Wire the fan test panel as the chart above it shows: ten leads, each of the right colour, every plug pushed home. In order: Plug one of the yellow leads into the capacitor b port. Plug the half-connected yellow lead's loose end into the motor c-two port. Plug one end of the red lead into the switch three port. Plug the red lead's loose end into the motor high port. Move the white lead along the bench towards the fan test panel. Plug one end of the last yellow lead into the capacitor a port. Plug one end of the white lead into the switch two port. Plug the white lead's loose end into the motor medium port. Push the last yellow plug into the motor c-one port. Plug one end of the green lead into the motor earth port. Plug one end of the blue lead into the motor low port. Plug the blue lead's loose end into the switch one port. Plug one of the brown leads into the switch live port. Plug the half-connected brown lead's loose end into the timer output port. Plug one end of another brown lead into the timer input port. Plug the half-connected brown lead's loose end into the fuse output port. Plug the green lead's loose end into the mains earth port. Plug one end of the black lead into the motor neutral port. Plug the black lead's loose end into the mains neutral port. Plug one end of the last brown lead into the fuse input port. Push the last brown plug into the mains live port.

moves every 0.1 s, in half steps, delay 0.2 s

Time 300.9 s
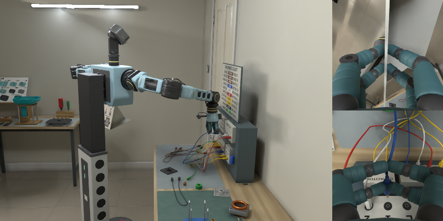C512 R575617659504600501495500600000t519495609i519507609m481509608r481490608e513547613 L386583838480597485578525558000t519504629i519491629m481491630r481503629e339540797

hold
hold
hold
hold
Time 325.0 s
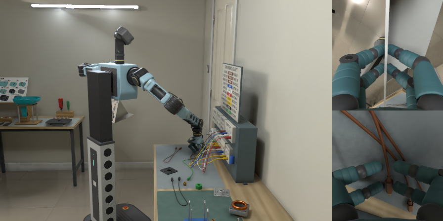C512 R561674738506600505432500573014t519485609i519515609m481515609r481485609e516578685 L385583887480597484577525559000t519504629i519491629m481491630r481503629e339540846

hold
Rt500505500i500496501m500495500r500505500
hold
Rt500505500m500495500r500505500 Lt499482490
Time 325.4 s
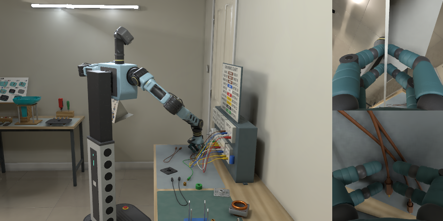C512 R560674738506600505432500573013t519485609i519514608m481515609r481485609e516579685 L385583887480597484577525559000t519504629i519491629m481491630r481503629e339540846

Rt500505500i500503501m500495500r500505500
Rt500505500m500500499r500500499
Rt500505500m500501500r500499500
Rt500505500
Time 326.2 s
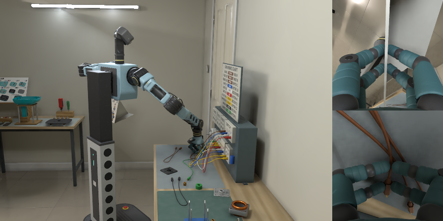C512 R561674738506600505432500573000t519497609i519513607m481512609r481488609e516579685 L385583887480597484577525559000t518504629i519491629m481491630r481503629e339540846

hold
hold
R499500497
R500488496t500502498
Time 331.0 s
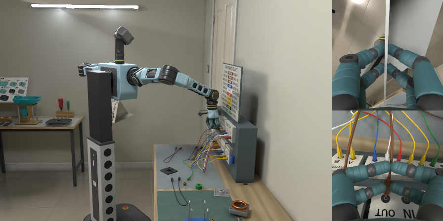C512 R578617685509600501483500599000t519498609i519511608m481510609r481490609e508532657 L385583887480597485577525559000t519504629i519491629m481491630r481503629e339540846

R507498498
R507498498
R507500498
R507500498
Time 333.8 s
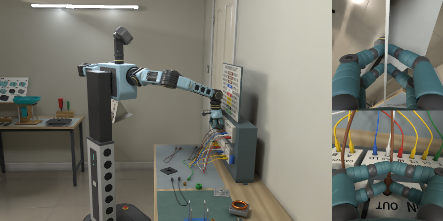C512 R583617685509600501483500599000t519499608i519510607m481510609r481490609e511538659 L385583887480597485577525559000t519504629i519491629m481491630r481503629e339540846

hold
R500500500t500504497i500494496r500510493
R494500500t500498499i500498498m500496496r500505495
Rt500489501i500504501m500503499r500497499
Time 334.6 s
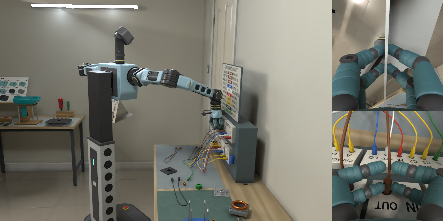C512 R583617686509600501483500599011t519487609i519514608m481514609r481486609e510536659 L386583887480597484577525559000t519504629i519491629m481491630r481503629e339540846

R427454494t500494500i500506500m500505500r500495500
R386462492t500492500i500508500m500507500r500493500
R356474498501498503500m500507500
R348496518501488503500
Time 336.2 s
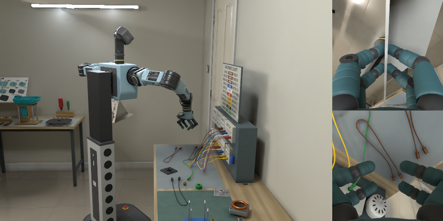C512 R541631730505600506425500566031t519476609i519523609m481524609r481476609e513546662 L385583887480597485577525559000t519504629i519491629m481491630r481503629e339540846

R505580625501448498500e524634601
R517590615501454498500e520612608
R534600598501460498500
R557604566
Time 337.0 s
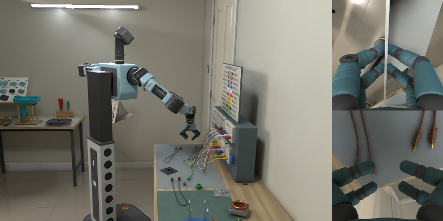C512 R551660760501600507405499531031t519476609i519523609m481524609r481476609e518579691 L385583888480597484577525559000t519504629i519491629m481491630r481503629e339540846

hold
R510506495
hold
hold
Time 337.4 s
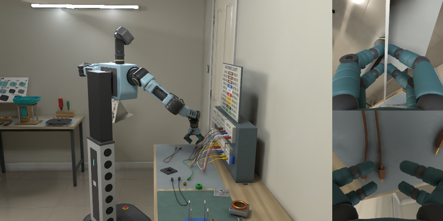C512 R556664760502600507405500531031t519476609i519523609m481524609r481476609e518581694 L385583887480597484577525559000t519504629i519491629m481491630r481503629e339540846

hold
R501508496t500505500i500495500m500495500r500505500
R502518494
R500528494t500505500m500495500r500505500
R501530496t500505500i500495500m500495500r500505500
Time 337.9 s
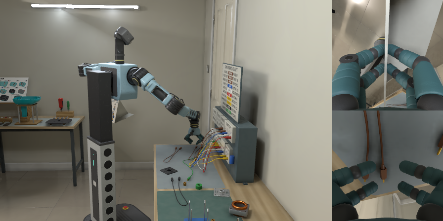C512 R556666760502600507405500531024t519480609i519520609m481521609r481479609e518581695 L385583887480597484577525559000t519504629i519491629m481491630r481503629e339540846

R505528498t500501499i500499499m500498499r500502499
R510524497t500503498i500495498m500495497r500505497
R513522499t500501499i500499499m500498499r500502499
R513522499t500504499i500495498m500495498r500505498
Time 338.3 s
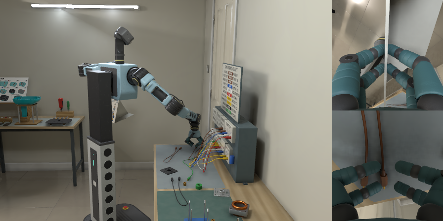C512 R557670759502600507405500531017t519483608i519517608m481517608r481483608e517583697 L385583887480597484577525559000t519504629i519491629m481491630r481503629e339540846

R509522499t500499501i500501501m500501501r500499501
R505520498t500501500i500497500m500498500r500502500
R501514498t500499502i500501502m500501502r500498502
Rt500504501i500496501m500497501r500503501
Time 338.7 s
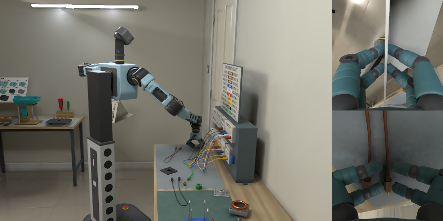C512 R559674760502600507405500531014t519485608i519515608m481515608r481486608e517584700 L385583887480597484577525559000t519504629i519491629m481491630r481503629e339540846

Rt500504501i500496501m500496501r500504501
Rt500504501
Rt500505500i500496500m500495500r500505500
Rt500505500i500496500m500501500r500499500
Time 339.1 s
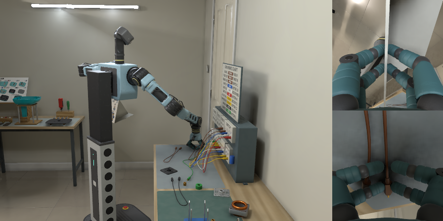C512 R559675760503600507405500531006t519489609i519511609m481512609r481488609e517584701 L385583887480597484577525559000t519504629i519491629m481491630r481503629e339540846

Rt500505500i500495500m500501500r500499500
Rt500505501i500495501
Rt500505500i500495500
Rt500502500i500499500
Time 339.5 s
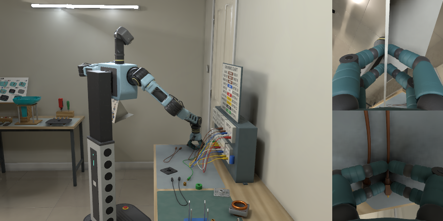C512 R559674760503600507405500531000t519494609i519508609m481512609r481488609e517584701 L385583887480597484577525559000t519504629i519491629m481491630r481503629e339540846

Rt500503497i500495496m500495497r500505497
Rt500504496i500493495m500493496r500507496
Ri500494496m500494497r500506497
Rm500497499r500503499
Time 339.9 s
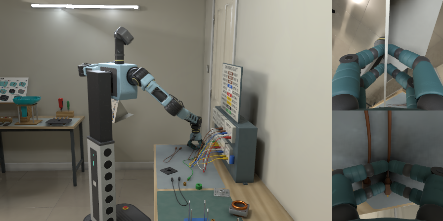C512 R559674760503600507405500531000t519494610i519508609m481510608r481490608e517584701 L385583887480597484577525559000t519504629i519491629m481491630r481503629e339540846

Rm500496498r500504498
R493494497i500493496
R484484496m500495497r500505497
R475458493500504500500t500505497i500492495
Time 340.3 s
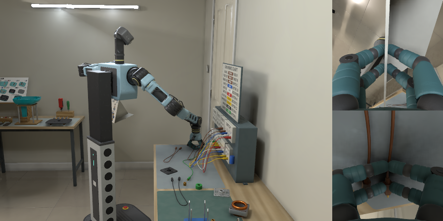C512 R558674760502600507405500531000t519494609i519507609m481510608r481490608e517584701 L385583887480597484577525559000t519504629i519491629m481491630r481503629e339540846

R470430489500508500500t500505496i500492494m500494496r500506496
R458402480500520500500t500506495i500491493m500493495r500507495
R445382469499534502500
R440370454499544502500i500490493m500492494r500508494
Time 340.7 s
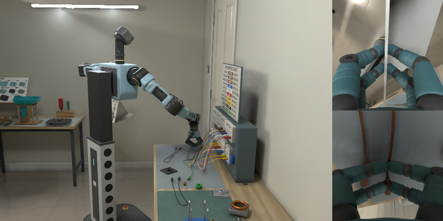C512 R554665759504600507406501535000t519494609i519507609m481510608r481490608e518581693 L385583887480597484577525559000t519504629i519491629m481491630r481503629e339540846

R442366438499548502500t500507495
R452368422499546502500
R461372409499544504500
R469376401499544504500i500490492
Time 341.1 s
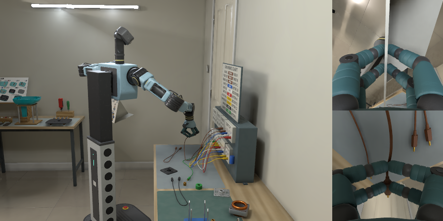C512 R546645751506600506418501557000t519495609i519507609m481510608r481490608e517570677 L385583887480597484577525559000t519504629i519491629m481491630r481503629e339540846

R473378394499542504500
R479380390499542504500
R481384386499540504500
R484388383499540504500e428312454
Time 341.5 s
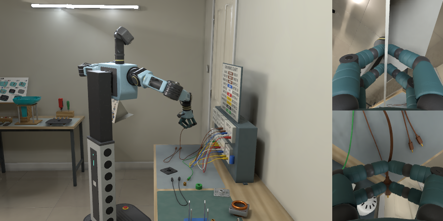C512 R541625735507600505433501574000t519495609i519507609m481509608r481490608e514548663 L385583887480597484577525559000t519504629i519491629m481491630r481503629e339540846

R486394377499542504500
R490400372499542504500
R494406368499542504500
R496414362501544503500
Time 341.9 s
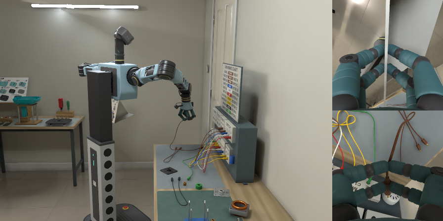C512 R539608716507600503450501587000t519495609i519507609m481509608r481490608e501518656 L385583887480597484577525559000t519504629i519491629m481491630r481503629e339540846

R501424360501544503500
R511458372501548503500
R521498393499550502500e465488498
R540548444499544502500
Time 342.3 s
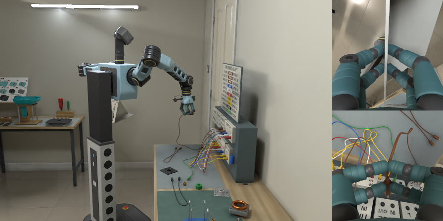C512 R539596695506600502472500596000t519495609i519507609m481509608r481490608e482504654 L385583887480597484577525559000t519504629i519491629m481491630r481503629e339540846

R556586499497534501500
R585598536
R615588547498510499500
R634570537
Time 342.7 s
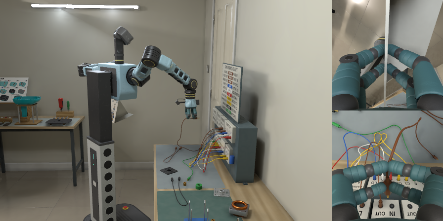C512 R547606690505600500493500600000t519495609i519507609m481509608r481490608e491510655 L385583887480597485577525559000t519504629i519491629m481491630r481503629e339540846

R637554523
R615538511
R592520506
R559508503
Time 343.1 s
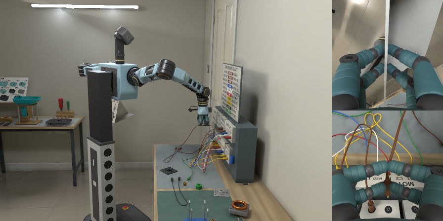C512 R568616695504600500494500600000t519495609i519507609m481509608r481490608e507528657 L386583887480597484577525559000t519504629i519491629m481491630r481503629e339540846

hold
R513500500
hold
hold
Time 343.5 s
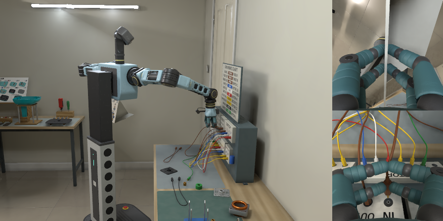C512 R575617696505600500494501600000t519495609i519507609m481509608r481490608e510536659 L385583887480597485577525559000t519504629i519491629m481491630r481503629e339540846

hold
hold
hold
hold
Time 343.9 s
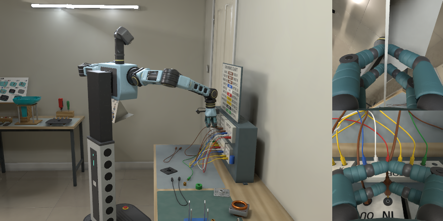C512 R575617696506600500494501600000t519495609i519507609m481509608r481490608e510536659 L385583887480597485577525559000t519504629i519491629m481491630r481503629e339540846

hold
R503498499502502501500
R507498498
R511500500
R513500500500502500500
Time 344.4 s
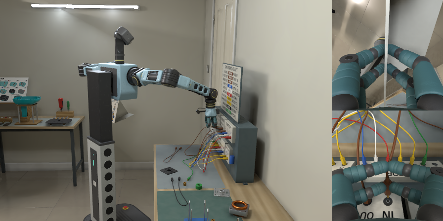C512 R575617696505600500495500600000t519495609i519507609m481509608r481490608e511536659 L385583887480597485577525559000t519504629i519491629m481491630r481503629e339540846

R513500500
R513498499
R513498499
R513500499
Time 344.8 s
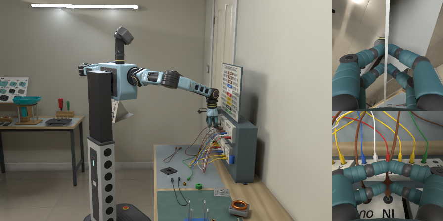C512 R578617696505600500496500600000t519495609i519507609m481509608r481490608e512539660 L385583887480597484577525559000t519504629i519491629m481491630r481503629e339540846

R513500499501500498500
R515500499
R517498500
R518498498
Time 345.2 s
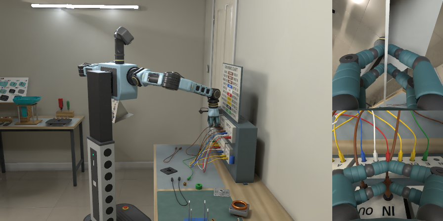C512 R580617696505600500496500600000t519495609i519507609m481509608r481490608e513541661 L385583887480597485577525559000t519504629i519491629m481491630r481503629e339540846

R518500498
R520500499
hold
hold
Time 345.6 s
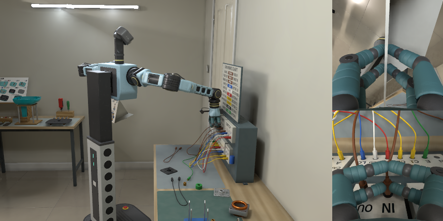C512 R581617696506600500496500600000t519495609i519507609m481510608r481490608e513543662 L385583887480597485577525559000t519504629i519491629m481491630r481503629e339540846

hold
hold
hold
hold
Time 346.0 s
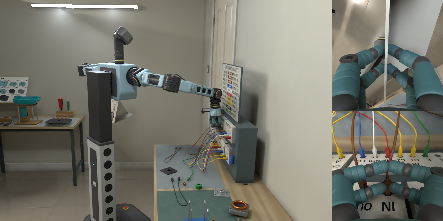C512 R582617696506600500496500600000t519495609i519507609m481510608r481490608e514544662 L385583887480597485577525559000t519504629i519491629m481491630r481503629e339540846

hold
R503500499t500505495
R494500498t500501498i500496496m500496497r500504497
Rt500493499i500504498m500503499r500497499
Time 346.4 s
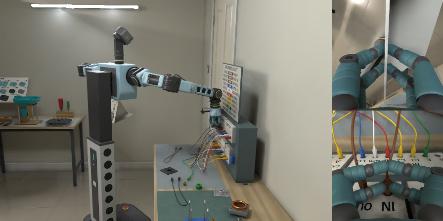C512 R582617696506600500496500600000t519495609i519507609m481510608r481490608e514544662 L385583887480597485577525559000t519504629i519491629m481491630r481503629e339540846

R494496498t500489501i500509500m500506501r500494501
R494484498t500490500i500509500m500507501r500493501
R486468497t500494501
R457456495t500498500r500498500
